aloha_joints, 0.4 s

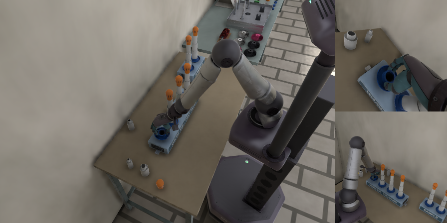R joints -41 39 -8 115 -15 -11 19, 456 288 854, 0 0 -100, 83 55 0, 35, tips 15 20 124, 23 70 125, 6 71 125, -10 42 56, -22 42 51. Torso joints 687. Base. Camera -74 784 1884, 44 -47 -77, -77 -64 -6
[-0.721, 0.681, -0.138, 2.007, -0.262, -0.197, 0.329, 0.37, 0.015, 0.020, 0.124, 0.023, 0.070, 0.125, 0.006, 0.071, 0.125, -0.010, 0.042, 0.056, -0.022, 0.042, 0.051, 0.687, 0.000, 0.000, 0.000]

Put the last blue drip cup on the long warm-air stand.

[-0.747, 0.713, -0.170, 2.005, -0.298, -0.228, 0.380, 0.22, 0.018, 0.051, 0.115, 0.022, 0.055, 0.121, 0.006, 0.057, 0.120, -0.011, 0.042, 0.056, -0.021, 0.041, 0.051, 0.686, 0.000, 0.000, 0.000]
